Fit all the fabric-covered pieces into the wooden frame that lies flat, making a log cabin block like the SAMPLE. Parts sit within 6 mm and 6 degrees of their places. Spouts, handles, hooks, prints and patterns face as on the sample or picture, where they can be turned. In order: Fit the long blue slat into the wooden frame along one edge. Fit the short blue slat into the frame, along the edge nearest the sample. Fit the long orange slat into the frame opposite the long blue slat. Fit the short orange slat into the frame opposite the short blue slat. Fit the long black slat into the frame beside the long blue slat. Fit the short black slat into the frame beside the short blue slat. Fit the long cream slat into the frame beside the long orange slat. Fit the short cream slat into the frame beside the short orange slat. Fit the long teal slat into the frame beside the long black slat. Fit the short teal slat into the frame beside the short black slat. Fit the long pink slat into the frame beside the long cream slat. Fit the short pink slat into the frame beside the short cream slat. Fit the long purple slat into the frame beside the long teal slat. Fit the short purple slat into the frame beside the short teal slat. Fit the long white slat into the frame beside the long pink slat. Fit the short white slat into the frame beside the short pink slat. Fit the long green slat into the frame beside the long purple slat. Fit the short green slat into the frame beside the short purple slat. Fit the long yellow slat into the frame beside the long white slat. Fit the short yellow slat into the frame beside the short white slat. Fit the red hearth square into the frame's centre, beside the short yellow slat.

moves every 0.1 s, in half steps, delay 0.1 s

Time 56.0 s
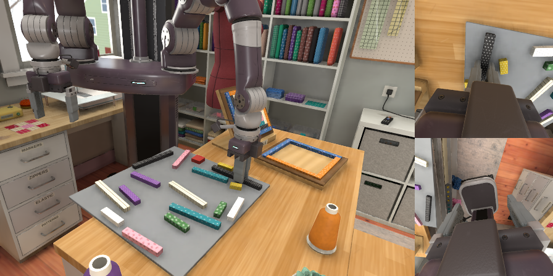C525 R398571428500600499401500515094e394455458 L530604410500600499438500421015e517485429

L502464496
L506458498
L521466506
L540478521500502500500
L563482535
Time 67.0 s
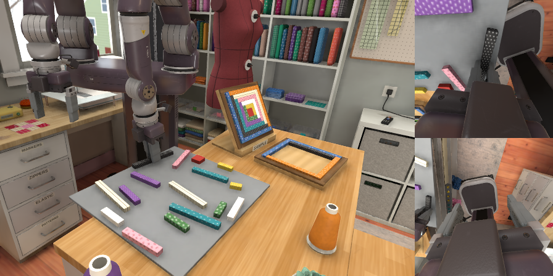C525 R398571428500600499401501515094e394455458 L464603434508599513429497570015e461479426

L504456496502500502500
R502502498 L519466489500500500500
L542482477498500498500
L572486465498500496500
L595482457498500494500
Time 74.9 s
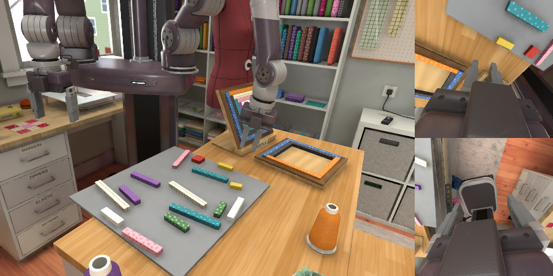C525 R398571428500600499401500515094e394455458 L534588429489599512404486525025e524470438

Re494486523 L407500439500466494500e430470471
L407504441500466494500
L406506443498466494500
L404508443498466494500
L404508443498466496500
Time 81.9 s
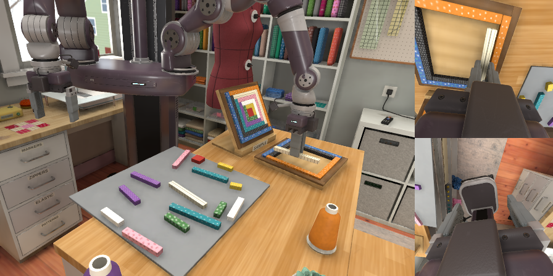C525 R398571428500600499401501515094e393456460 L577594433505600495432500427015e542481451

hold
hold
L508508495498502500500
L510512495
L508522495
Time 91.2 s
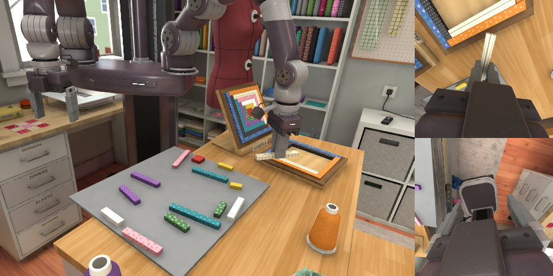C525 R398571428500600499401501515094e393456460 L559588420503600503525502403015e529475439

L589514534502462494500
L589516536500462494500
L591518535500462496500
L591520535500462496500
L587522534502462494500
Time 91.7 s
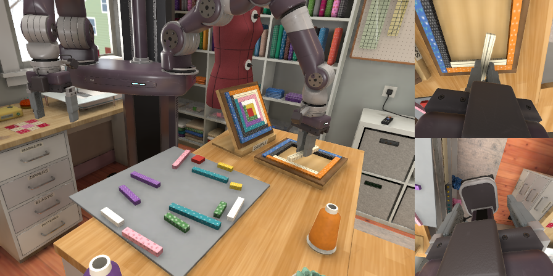C525 R398571428500600499401501515094e393456460 L582591430505600505557501418015e541483447

L570520529502468496500
L554516520500478496500
L531512508
L512506499500496498500
hold
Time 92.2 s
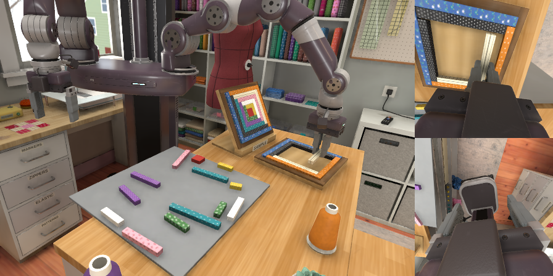C525 R398571428500600499401501515094e393456460 L595594436506600506573499431015e548492452

L502504498
hold
L504510498
L506514498502500502500
L506524498
L506528498
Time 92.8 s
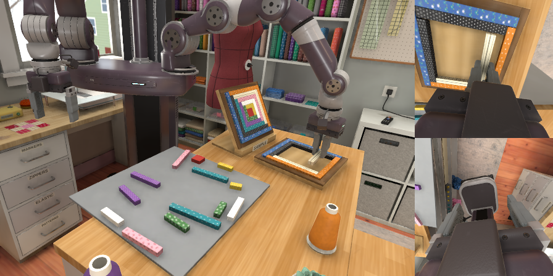C525 R398571428500600499401501515094e393456460 L596595436506600506573500432015e549493451

L500522496
L499512492498500500500
L499516492492500507500
L502522496487500511500
L504522498491500509500
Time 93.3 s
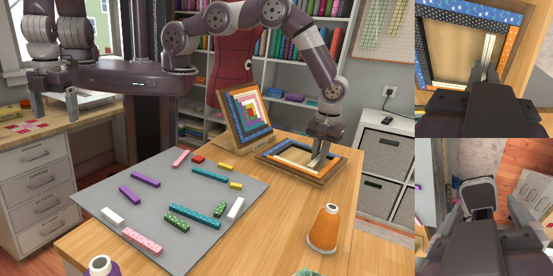C525 R398571428500600499401501515094e393456460 L595600436504600504573500432015e550496451

L506516500496500504516
hold
hold
hold
L502504496500500498500
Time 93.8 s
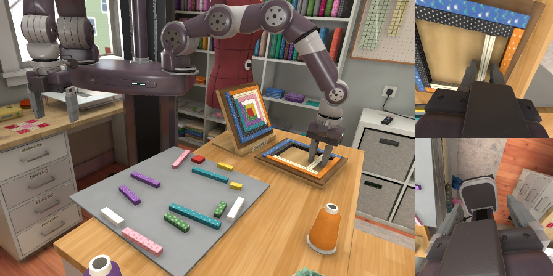C525 R398571428500600499401501515094e393456460 L596602436500600500573500432031e552499453

L502500496491500489500
L504494496482502479500
L502494498478500476500
L504498498478500478500
L508502495487500485500
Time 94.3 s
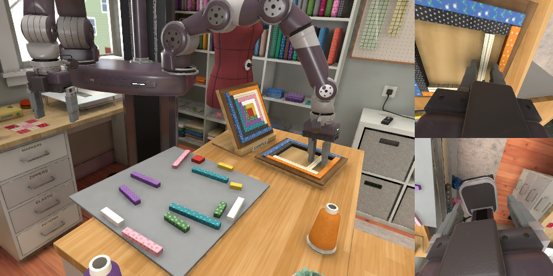C525 R398571428500600499401500515094e393456460 L595601436513599489572483432031e550492456

L513502491
L517504483
L521504480
L521504480
L521502480
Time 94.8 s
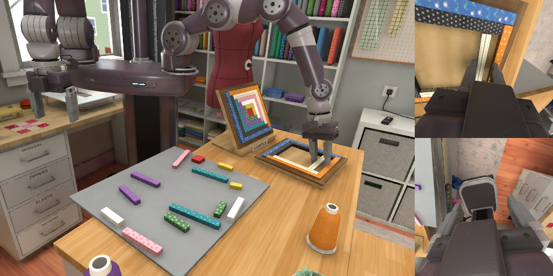C525 R398571428500600499401500515094e393456460 L598601434519597483570474434031e550492456

L517504483
L511504489
L506504494
hold
hold
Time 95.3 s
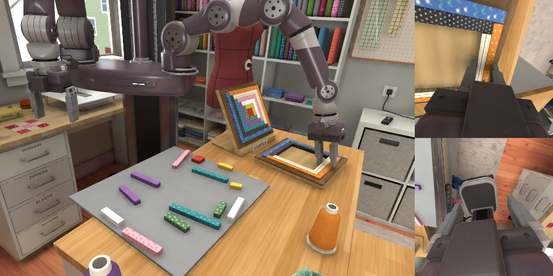C525 R398571428500600499401501515094e393456460 L601601431519597483570474434031e550494455

hold
hold
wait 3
L498500500
L492494505
L490480503
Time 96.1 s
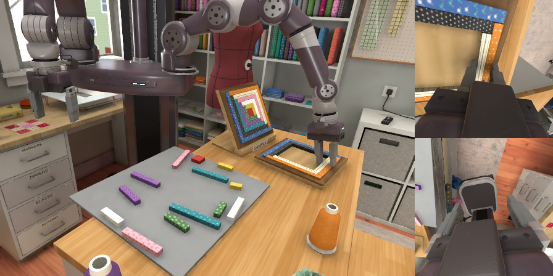C525 R398571428500600499401500515094e393456460 L600600431519597483570474434031e550494455

L492466495
L483470485504506502500
L468480474508514501500
L443486458510524499500
L422484446512530499500
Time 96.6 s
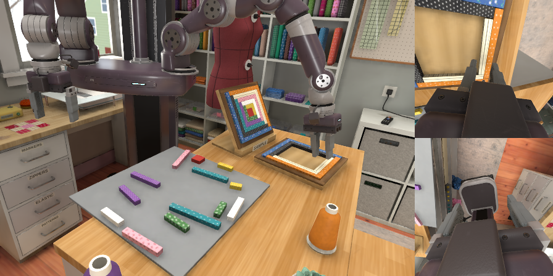C525 R398571428500600499401500515094e393456460 L593592428518597485565477428031e546486454

L411486440512534501500
L407488439508536501500
L407492439506534504500
L409494439508534505500
L407498439508536505500
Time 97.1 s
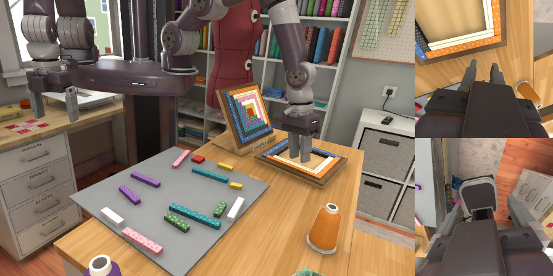C525 R398571428500600499401500515094e393456460 L569588413514598488540483410031e533477443

L407500439506536504500
L407504439506534504500
L407506437508534503500
L407510437508534503500
L407512437508536503500
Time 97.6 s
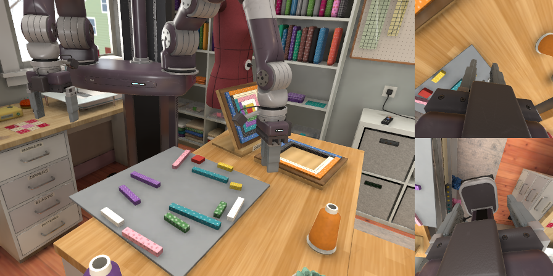C525 R398571428500600499401500515094e393456460 L543587397509599492509491401031e519475431

L407516437508536503500
L407518439506536506500
L407520439506534506500
L409522437504534506500
L409526437504536506500
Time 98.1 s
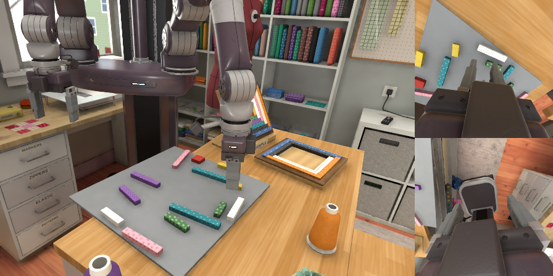C525 R398571428500600499401500515094e393456460 L518591382505600497477498403031e505479420

L413528440504534506500
L428526449504528506500
L449520462502520506500
L472514478500510504500
hold
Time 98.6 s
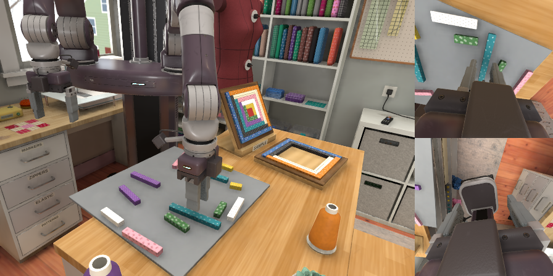C525 R398571428500600499401500515094e394456460 L499596370501600500453501412031e493488412

hold
hold
L502520496
L502534496498502502500
L502536496
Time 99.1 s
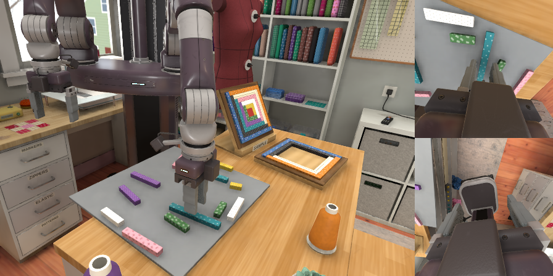C525 R398571428500600499401501515094e393456460 L498598370500600500453500412031e492490411

L502532496
L500524496
L500516496
hold
hold
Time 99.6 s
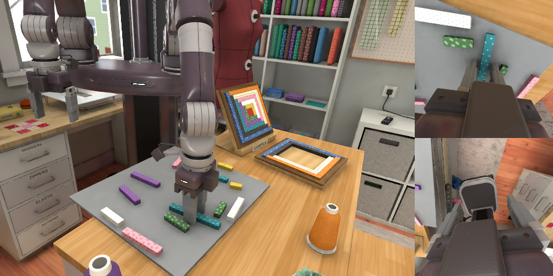C525 R398571428500600499401501515094e393456460 L498604370500600499452499412031e493495410

L504504496500500500469
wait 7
L500506496
hold
hold
hold
L502494496
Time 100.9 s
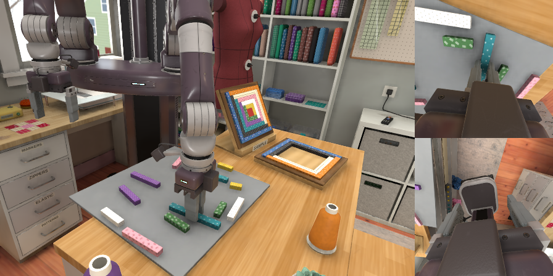C525 R398571428500600499401501515094e394456460 L498604370500600499452499412015e493495410

L502480496
L502464496
L504456500
L517468509
L534484526502502500500
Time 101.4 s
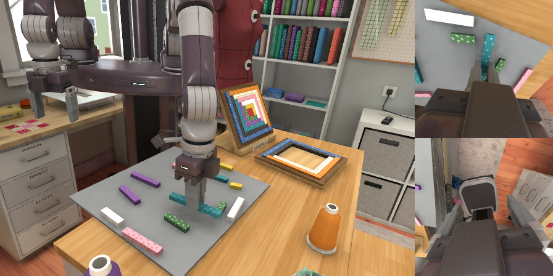C525 R398571428500600499401501515094e393456460 L499595370500600498452498412015e493489412

L557488542500504500500
L572486557500506498500
L579486564500506498500
L581488564500506498500
Re494488523 L581490564500506498500e546448547
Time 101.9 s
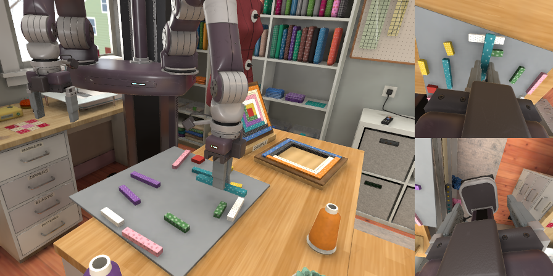C525 R398571428500600499401501515094e394456460 L515591385500600497448498414015e502480419

L581492564502506496500
L581496566502506496500
L581498566500506498500
L583498564500506498500
L583500566500506498500
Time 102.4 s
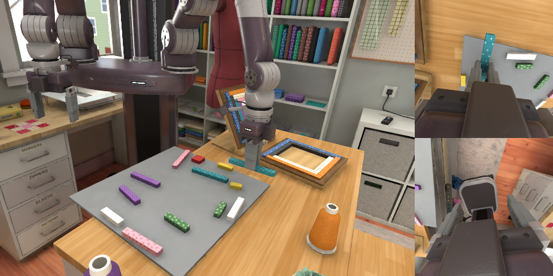C525 R398571428500600499401501515094e393456460 L537588403502600496443498418015e516474430

L583502566500506496500
L583506566502506496500
L583508566502506496500
L583510566500506498500
L583512566500506498500
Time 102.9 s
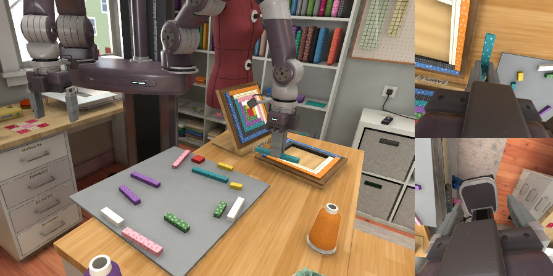C525 R398571428500600499401501515094e393456460 L558588422504600495439498421015e530473442

L583514566500506496500
L583516564500506496500
L581518564500506496500
L583520566500506496500
L581520564500506496500
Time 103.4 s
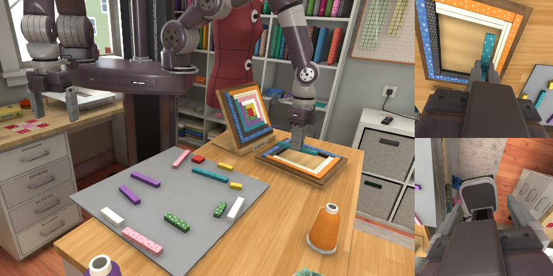C525 R398571428500600499401501515094e393456460 L579591440505600494434499425015e542478455

L566520551
L549516534502502498500
L527510518
hold
hold
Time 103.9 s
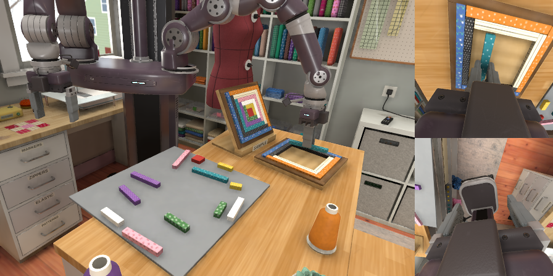C525 R398571428500600499401501515094e393456460 L592594451507600494432500427015e549484464

hold
L506508496498502498500
L510514495494502496500
L508524497
L504528498
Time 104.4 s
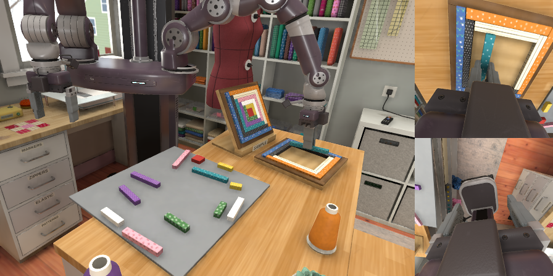C525 R398571428500600499401501515094e393456460 L593596451508599491431499427015e549485464

L500522500500500498500
L496512502502500500500
L498514500507500508500
L502522498511500513500
L504522496511500509500
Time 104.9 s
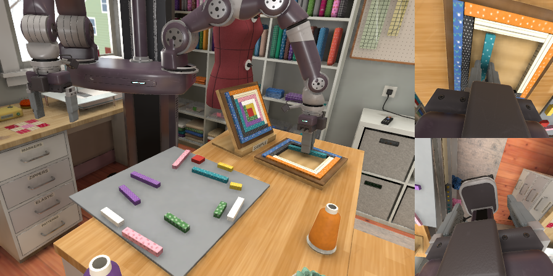C525 R398571428500600499401501515094e393456460 L592600451505600494431499427015e551489464

L504516496504500504516
hold
hold
hold
L504502498502500498500
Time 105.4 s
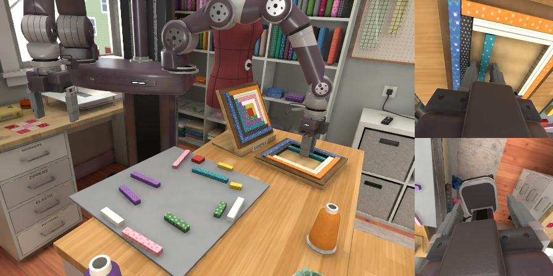C525 R398571428500600499401501515094e393456460 L592602451502600497431499427031e552492462

L504498498513500491500
L502496498523500484500
L500496496527500480500
L500498498527500480500
L506500500517500489500
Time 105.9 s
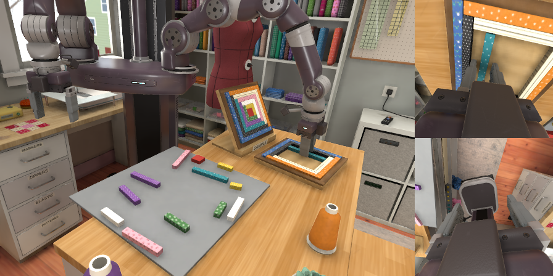C525 R398571428500600499401500515094e393456460 L592601451514598513432519429031e549490457

L510502505
L517504513
L519504515
L519504515
L517504515
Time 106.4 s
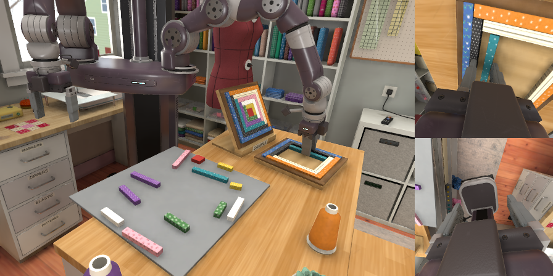C525 R398571428500600499401501515094e393456460 L595601454517597518433525430031e549491456

L515504511
L510504505
hold
hold
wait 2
L504504500
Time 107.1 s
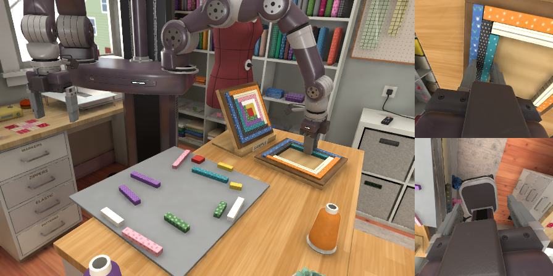C525 R398571428500600499401501515094e393456460 L597600457517597518433525430031e550492458

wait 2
L498500494
L493494486
L491480487
L489468491
L479470488
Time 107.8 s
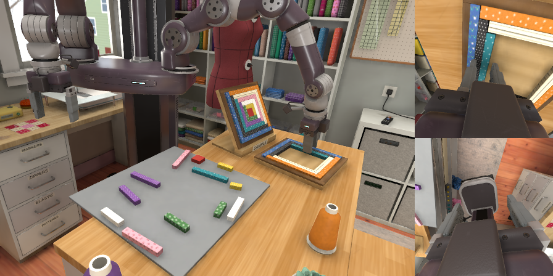C525 R398571428500600499401500515094e393456460 L596598455517597518433525430031e548489457

L464478481
L439482468500500500500
L415484458
L402484453
L402488453
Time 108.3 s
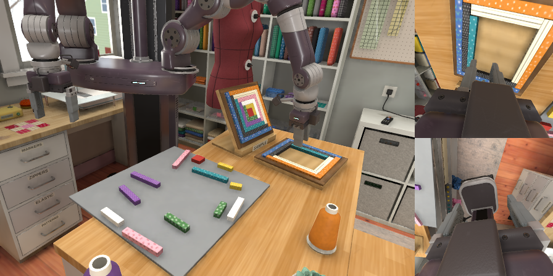C525 R398571428500600499401500515094e393456460 L582590449518597518433525430031e540479453

L400494453
L400498451
L400502451
L400506453
L400512453496494504500
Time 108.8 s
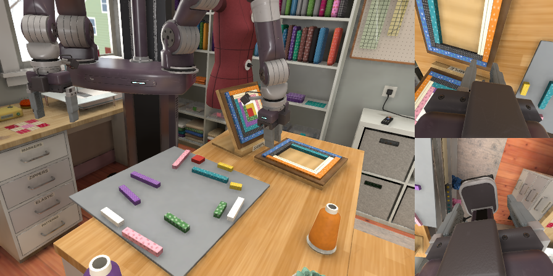C525 R398571428500600499401500515094e393456460 L555587436518597518434525430031e524471443

L398518449490490507500
L398522447487484511500
L400524447483480515500
L408526453481478517500
L414528454481480519500
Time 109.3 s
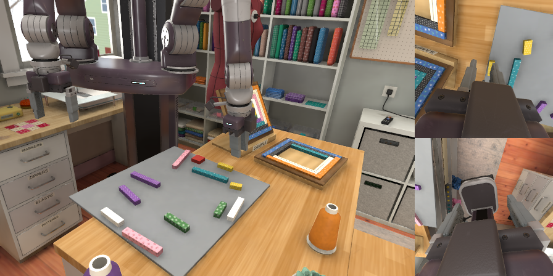C525 R398571428500600499401500515094e393456460 L527591424511599511440515421031e510471434

Re494486525 L427528461485482517500e480490477
L443524468491486509500e473492482
L462518477494490502500e471492492
L481512487e482488503
Le491482511
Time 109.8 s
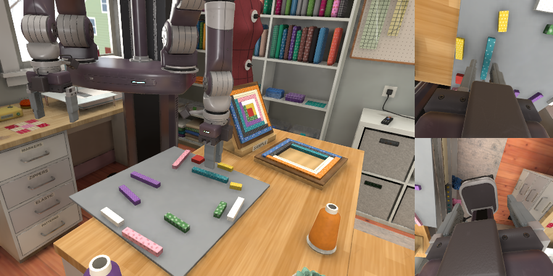C525 R398571428500600499401500515094e393457460 L509596415501600501452501412031e504474426

hold
hold
L502520494
L499534492498502500500
L499536492
